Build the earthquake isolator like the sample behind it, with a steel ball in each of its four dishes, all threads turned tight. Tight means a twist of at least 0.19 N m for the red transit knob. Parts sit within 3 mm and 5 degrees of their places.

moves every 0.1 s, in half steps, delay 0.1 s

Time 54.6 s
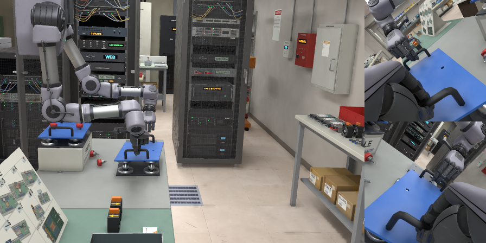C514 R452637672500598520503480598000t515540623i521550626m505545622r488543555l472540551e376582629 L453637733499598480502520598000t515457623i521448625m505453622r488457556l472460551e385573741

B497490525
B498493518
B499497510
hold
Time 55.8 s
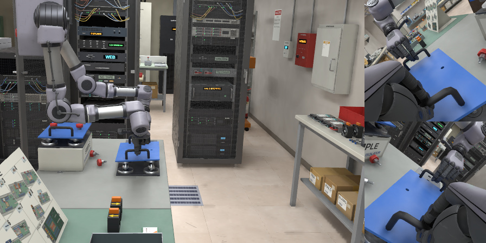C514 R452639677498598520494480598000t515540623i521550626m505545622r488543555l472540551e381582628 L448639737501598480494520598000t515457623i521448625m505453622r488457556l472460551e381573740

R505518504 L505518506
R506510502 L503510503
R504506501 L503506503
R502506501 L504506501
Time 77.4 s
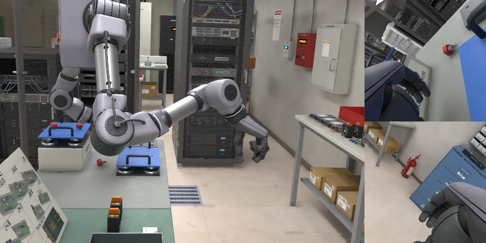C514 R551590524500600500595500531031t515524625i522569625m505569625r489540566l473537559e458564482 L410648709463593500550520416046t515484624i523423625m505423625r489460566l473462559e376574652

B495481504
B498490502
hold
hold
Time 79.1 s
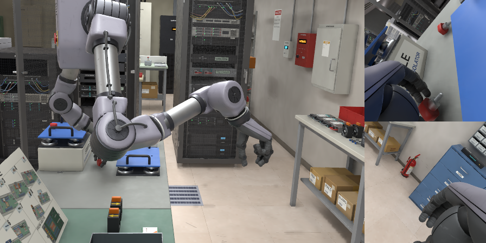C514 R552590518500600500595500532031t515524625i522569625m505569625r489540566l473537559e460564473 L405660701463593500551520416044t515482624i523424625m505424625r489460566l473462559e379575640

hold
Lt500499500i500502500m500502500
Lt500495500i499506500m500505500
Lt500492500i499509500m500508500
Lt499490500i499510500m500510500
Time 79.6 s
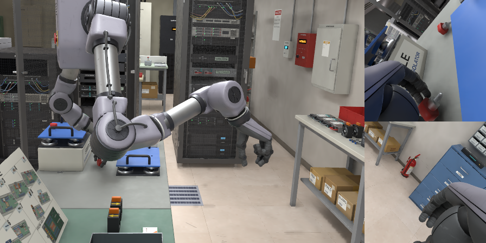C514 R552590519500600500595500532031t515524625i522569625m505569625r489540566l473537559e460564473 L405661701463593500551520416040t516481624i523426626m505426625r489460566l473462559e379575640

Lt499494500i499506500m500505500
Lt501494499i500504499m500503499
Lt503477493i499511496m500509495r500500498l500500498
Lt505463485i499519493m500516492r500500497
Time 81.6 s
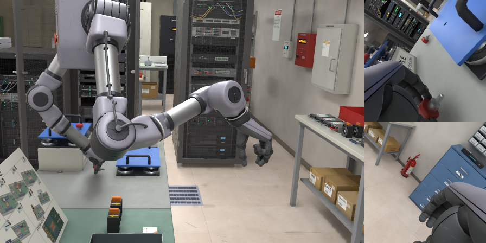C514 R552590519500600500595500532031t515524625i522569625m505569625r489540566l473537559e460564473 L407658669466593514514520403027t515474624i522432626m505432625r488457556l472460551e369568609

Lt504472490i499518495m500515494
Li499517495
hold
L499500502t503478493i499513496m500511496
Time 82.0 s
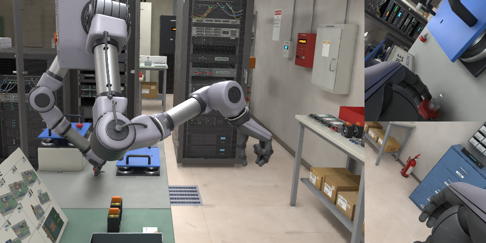C514 R552590518500600500595500532031t515524625i522569625m505569625r489540566l473537559e460564473 L408660669466593514514520403027t515475624i522432626m505432625r488457556l472460550e370569610

Lt501492499i500505499m500504499
L500500500t499500500i500499500m500499500
Lt500500499
Lt500499499i500499500m500499500
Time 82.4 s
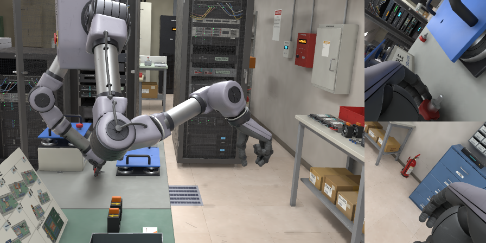C514 R552590518500600500595500532031t515524625i522569625m505569625r489540566l473537559e460564473 L408660669466593514514520403030t515477624i522431626m505432625r488457556l472460550e370569610

Lt501500500i500499500m500499500
Lt500502500i500497500m500497500
Lt500506500i501494500m500493500r500501503l500501502
Lt500508500i501492500m500492500r500501505l501502505
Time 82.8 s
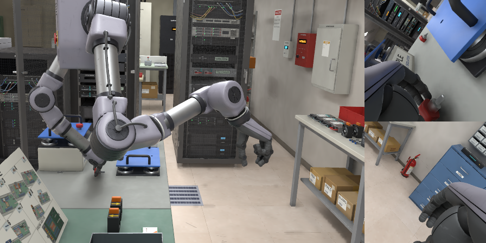C514 R552590518500600500595500532031t515524625i522569625m505569625r489540566l473537559e460564473 L408660669466593514514520403034t515478624i523429626m505429625r488457556l472460550e370569610

Lt500505501i500496500m500495500r500501505l501502506
Lm500499500r500501506l500502505
Lt500499500r500501505l500501504
L500500500499500502500r500501504
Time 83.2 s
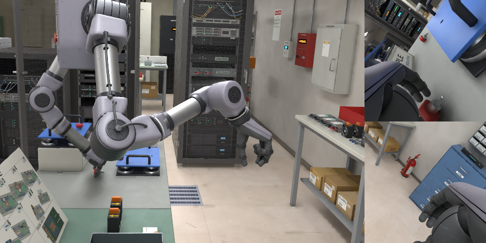C514 R552590518500600500595500532031t515524625i522569625m505569625r489540566l473537559e460564473 L408660669466593514514520403047t515485625i523423626m505422626r489459562l473462557e370569610

L502500501495500509500
L504502501489498517500
L507504504483496530500
L508504507477496541500
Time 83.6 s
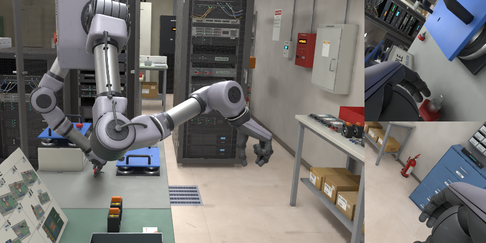C514 R552590518500600500595500532031t515524625i522569625m505569625r489540566l473537559e460564473 L408660669460591510513517402046t515484624i523423626m505423626r489460566l473463559e372570611

L509504505475496543500
L507504504475496541500
L504504501482496532500
L504502501489498524500
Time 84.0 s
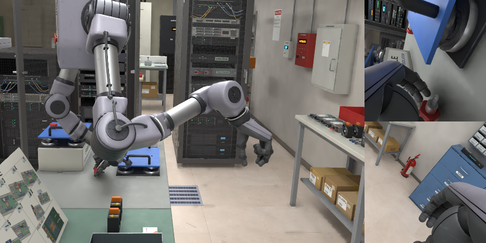C514 R552590519500600500595500532031t515524625i522569625m505569625r489540566l473537559e460564473 L408661669435576494513504401046t515484624i523423626m505423626r489460566l473463559e384577617

L502500501494498513500
hold
hold
hold
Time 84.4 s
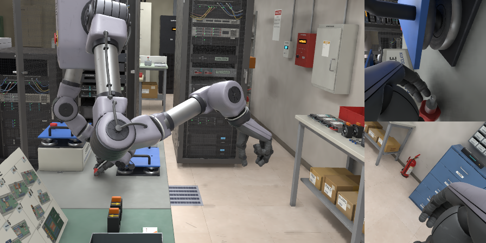C514 R552590519500600500595500532031t515524625i522569625m505569625r489540566l473537559e460564473 L408661669427568489514500401046t515484624i523423626m505423626r489460566l473463559e389579619

L500482500
L504458501501500496500
L517436505502500488500
L534426510502502478500
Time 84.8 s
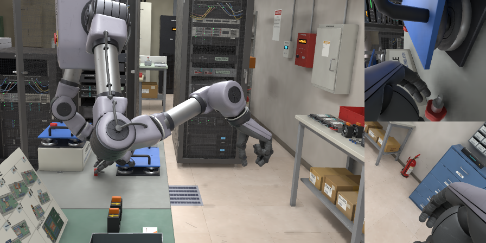C514 R552590519500600500595500532031t515524625i522569625m505569625r489540566l473537559e460564473 L409656669428569490514500401046t515484624i523423626m505423626r489460566l473463559e387578618

L561434518505502464500
L580450524506502452500
L592462528506502445500
L592468528507502442500
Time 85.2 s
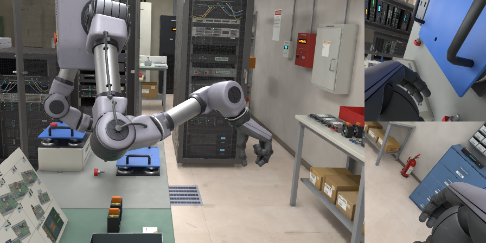C514 R552590518500600500595500532031t515524625i522569625m505569625r489540566l473537559e460564473 L422643673448585493513499401046t515484624i523423626m505423626r489460566l473463559e381575616

L590476527506502443500
L591480525506502443500
L594484526507502442500
L591492525507502442500
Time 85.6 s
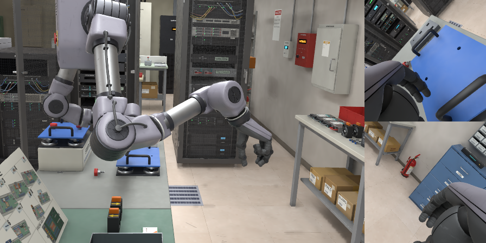C514 R552590519500600500595500532031t515524625i522569625m505569625r489540566l473537559e460564473 L444638679488599497511499401046t515484624i523423626m505423626r489460566l473463559e380575618

L590498527507502442500
L590502527507502442500
L586506526506500445500
L577508523504500451500
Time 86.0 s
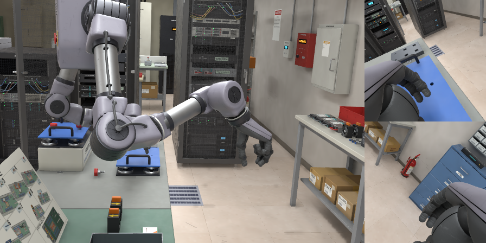C514 R552590519500600500595500532031t515524625i522569625m505569625r489540566l473537559e460564473 L465637685531595502509499400046t515484624i523423626m505423626r489460566l473463559e381576622

L557508517503502461500
L541508510504502472500
L519506506502500486500
L506504502
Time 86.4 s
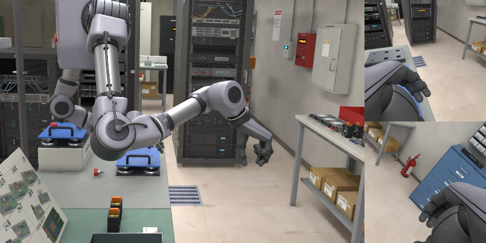C514 R552590519500600500595500532031t515524625i522569625m505569625r489540566l473537559e460564473 L479638689556582505508500400046t515484624i523423626m505423626r489460566l473463559e384578627

hold
hold
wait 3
L499500502
hold
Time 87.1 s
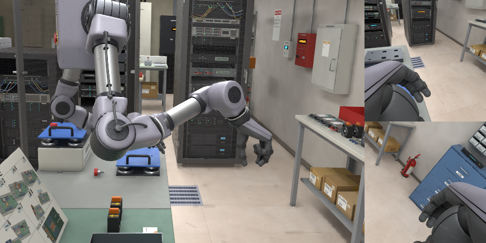C514 R552590518500600500595500532031t515524625i522569625m505569625r489540566l473537559e460564473 L480638689558581505509500400046t515484624i523423626m505423626r489460566l473463559e384578627

hold
hold
hold
B494501500
B484501500
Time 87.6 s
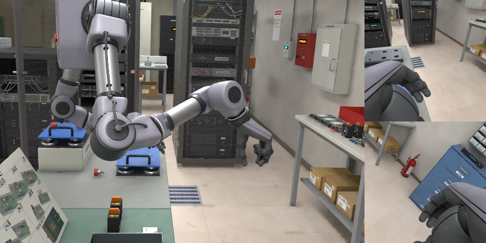C514 R552590518500600500595500532031t515524625i522569625m505569625r489540566l473537559e460564473 L480638689558581505509500400046t515484624i523423626m505423626r489460566l473463559e384578627

L494502498 B472501500
B460502500
B451503500
B443503500
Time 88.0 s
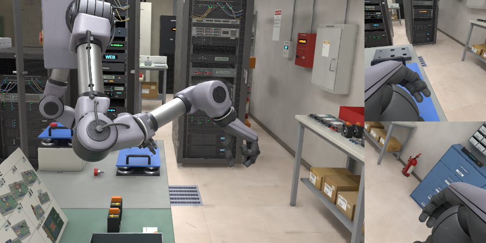C514 R539590515500600500595500532031t515524625i522569625m505569625r489540566l473537559e449564470 L467638686558581505509500400046t515484624i523423626m505423626r489460566l473463559e374578624

B438503500
B435503500
B434503500
B435503500
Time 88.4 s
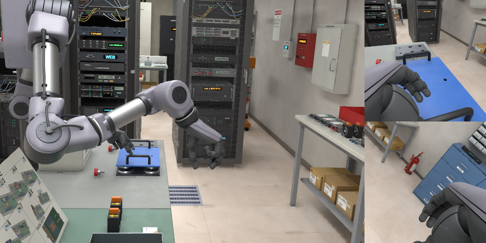C514 R513591508500600500595500532031t515524625i522569625m505569625r489540566l473537559e424564463 L441638678558581505509500400046t515484624i523423626m505423626r489460566l473463559e349578617

B438503500
B445503500
B453502500
B462502500
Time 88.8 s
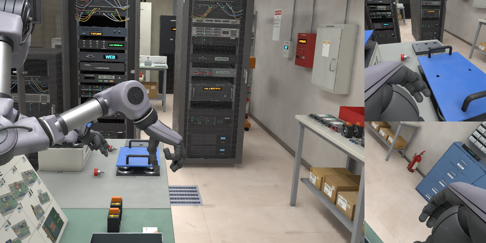C514 R488591501500600500595500532031t515524625i522569625m505569625r489540566l473537559e398564456 L416638671558581505509500400046t515484624i523423626m505423626r489460566l473463559e323578610

B472501500
B484501500
hold
hold
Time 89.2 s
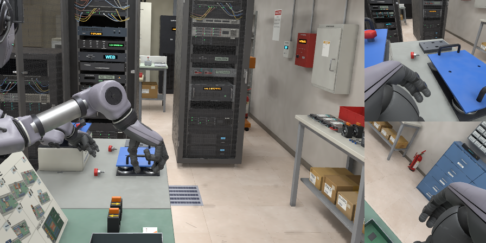C514 R477591498500600500595500532031t515524625i522569625m505569625r489540566l473537559e386564452 L406638668558581505509500400046t515484624i523423626m505423626r489460566l473463559e310578607

hold
hold
hold
hold
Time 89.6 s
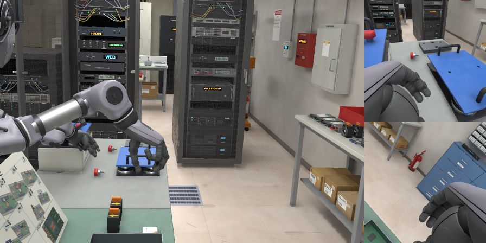C514 R478590498500600500595500532031t515524625i522569625m505569625r489540566l473537559e386564452 L406638669558581505509500400046t515484624i523423626m505423626r489460566l473463559e310578607

L500512500
L500524500
L500534500
L500540500
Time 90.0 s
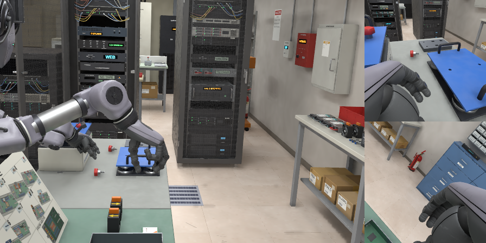C514 R478590498500600500595500532031t515524625i522569625m505569625r489540566l473537559e386564452 L406642669558581505509500400046t515484624i523423626m505423626r489460566l473463559e311578607

L501534498
L501522498
L498512499
hold
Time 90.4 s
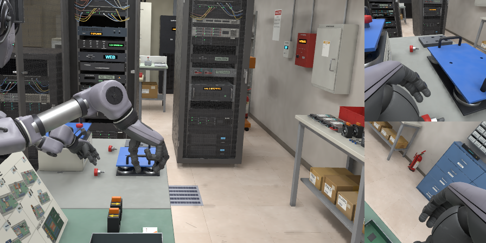C514 R478590498500600500595500532031t515524625i522569625m505569625r489540566l473537559e386564452 L406648668558581505509500400046t515484624i523423626m505423626r489460566l473463559e313579608

hold
L500500500
hold
hold
L502500501
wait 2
L501500498
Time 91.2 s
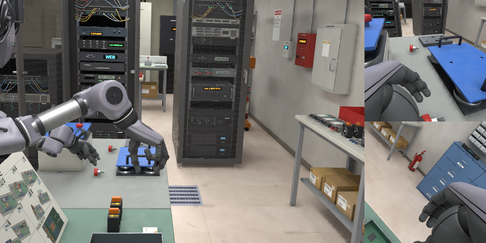C514 R478590498500600500595500532031t515524625i522569625m505569625r489540566l473537559e386564452 L406648669558581505509500400046t515484624i523423626m505423626r489460566l473463559e313579608

hold
hold
L500516500
L500532500
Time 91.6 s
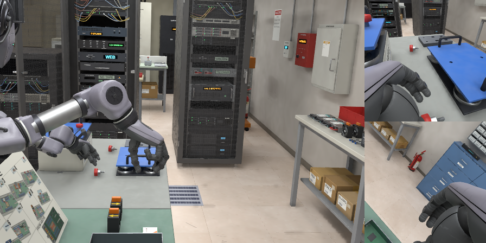C514 R478590498500600500595500532031t515524625i522569625m505569625r489540566l473537559e386564452 L406649668558581505509500400046t515484624i523423626m505423626r489460566l473463559e314579608

L500544500
L500546500
L500538500
L500526500
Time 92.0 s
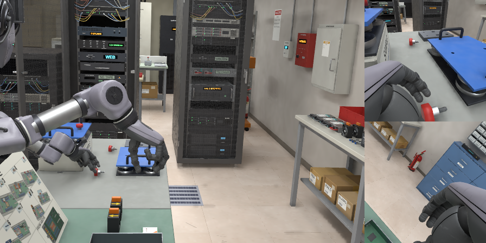C514 R478590498500600500595500532031t515524625i522569625m505569625r489540566l473537559e386564452 L406658668558581505509500400046t515484624i523423626m505423626r489460566l473463559e317580610

L500512500
hold
hold
L498502501500504500500t500497500i500505500m500504500
L495504503500506500500t500493500i499508500m500507500
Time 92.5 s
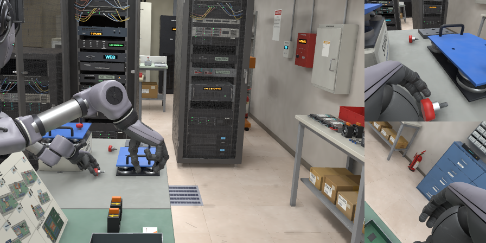C514 R478590498500600500595500532031t515524625i522569625m505569625r489540566l473537559e386564452 L406660668558581505509500400046t515484624i523423626m505423626r489460566l473463559e319580612

Lt500490500i499510500m500510500
L500500500500502500500t500489500m500511500
Lt500497500i500502499m500506499
Lt501493498i499506498m500503498
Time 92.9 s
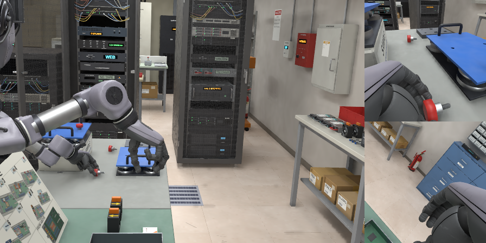C514 R478590498500600500595500532031t515524625i522569625m505569625r489540566l473537559e386564452 L406661668558581503506500400030t515477625i522431626m505432626r489460566l473463559e318580613

Lt502476492i499514496m500510495r500500498l500499498
Lt504462484i498520493m500517492r500500497l500500497
Lt505460483i498522493m500519492r500500497
Lt506460483i498523492m500520491r500500497l500500498
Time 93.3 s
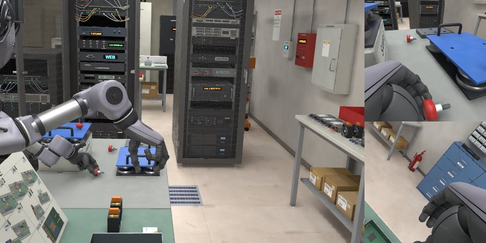C514 R478590498500600500595500532031t515524625i522569625m505569625r489540566l473537559e386564452 L406661668558581503505500400027t514475624i522433625m505433625r489460564l473462557e318580613

Lr500500497l500500498
L500496500r500500497l500500498
L500482500r500499497l500499498
L498462499
